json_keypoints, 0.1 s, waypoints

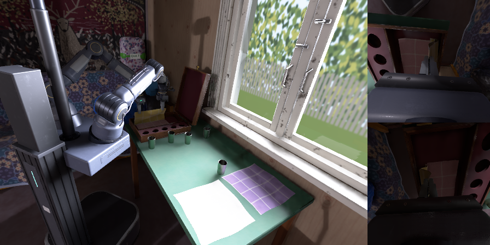R 645 -137 115, 0 0 -100, -61 -80 0, 2. L 498 -26 115, 0 0 -100, 60 80 0, 2. Base. Camera -525 -794 669, 83 33 -45, 40 -91 6
{"right": {"points": [644.9, -136.8, 235.4, 651.6, -128.6, 115.4, 638.4, -146.0, 115.4]}, "left": {"points": [498.2, -25.7, 235.4, 504.5, -16.8, 115.5, 491.4, -34.2, 115.4]}, "base": [0.0, 0.0, 0.000]}

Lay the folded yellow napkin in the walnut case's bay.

{"right": {"points": [639.8, -143.7, 227.6, 645.8, -136.1, 107.5, 633.4, -151.9, 107.6]}, "left": {"points": [492.5, -32.9, 227.1, 498.9, -25.0, 107.1, 486.5, -40.6, 107.1]}, "base": [0.0, -0.1, 0.000]}
